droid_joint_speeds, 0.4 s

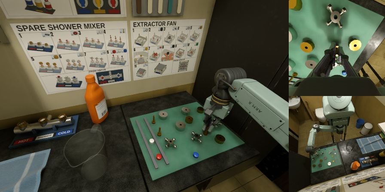R joints 100 101 -79 97 -78 99 -115, 552 -395 52, 0 0 -100, -91 -41 0, 6. Torso joints 600. Base. Head -13 34. Camera 242 -21 488, 80 -19 -57, -23 -97 0

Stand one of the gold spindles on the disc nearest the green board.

[-0.02, 0.07, 0.08, 0.00, 0.08, 0.06, 0.05, 1.00, 0.000, 0.000, 0.000, 0.000, 0.00, 0.00]
